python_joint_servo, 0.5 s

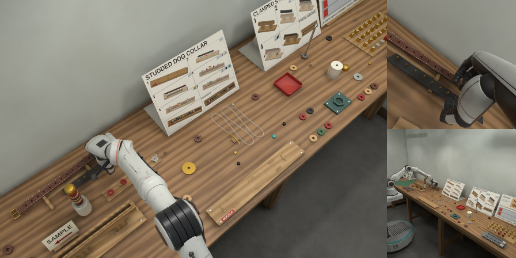R joints 9 48 75 25 23 -42, 860 -63 36, 7 5 -100, 100 5 8, 24, tips 24 35 154, 24 98 156, 9 62 105, -14 57 94, -30 56 84. Torso joints 513. Base. Camera 113 120 1361, 39 -36 -85, -68 -73 0
arm.servo_j([0.158, 0.833, 1.302, 0.435, 0.397, -0.739])
arm.gripper.move(0.024)
arm.move_thumb(0.024, 0.035, 0.154)
arm.move_index(0.024, 0.098, 0.156)
arm.move_middle(0.009, 0.062, 0.105)
arm.move_ring(-0.014, 0.057, 0.094)
arm.move_little(-0.030, 0.056, 0.084)
torso.move(0.513)
base.move(0.000, 0.000, 0.000)

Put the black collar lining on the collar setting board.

arm.servo_j([0.143, 0.878, 1.284, 0.481, 0.369, -0.754])
arm.move_ring(-0.014, 0.056, 0.094)
